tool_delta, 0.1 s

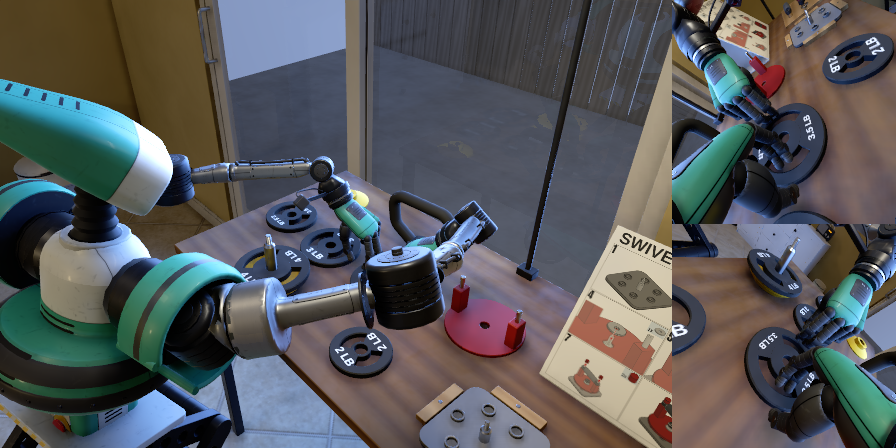R 150 769 883, 0 100 -1, -81 0 59, 27, tips 15 26 124, 24 68 125, 6 68 125, -10 41 66, -22 40 59. L 33 765 972, 0 100 1, -82 -1 57, 26, tips 15 -26 124, 24 -68 125, 6 -68 125, -10 -40 66, -22 -39 59. Base. Camera 803, -1 56 83, 100 3 0

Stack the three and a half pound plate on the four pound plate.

R500501501499500500501t500499500m500499500l501500499 L500500501501500500500t500500500i500500500m500500500r500500500l500500500 B500500500
